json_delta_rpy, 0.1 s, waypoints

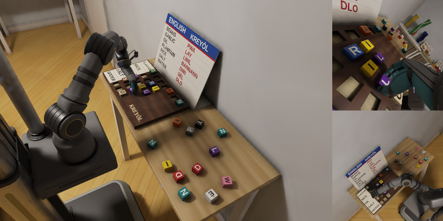R 380 235 37, -3 1 -100, -2 -100 -1, 27, tips 12 19 105, 18 58 106, 3 58 105. Base. Camera 101 -632 755, 34 64 -69, 88 -47 0

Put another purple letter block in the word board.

{"arm": {"position": {"x": -0.7, "y": 0.4, "z": -1.0}, "rotation": {"roll": -0.6, "pitch": -0.7, "yaw": 0.0}, "grip": 0.39, "thumb": {"thumb_x": -0.1, "thumb_y": -2.6, "thumb_z": -0.1}, "index": {"index_x": 0.0, "index_y": 2.6, "index_z": 0.0}, "middle": {"middle_x": 0.0, "middle_y": 3.1, "middle_z": 0.0}}, "base": {"forward": 0.0, "left": -0.3, "turn_left": -0.1}}
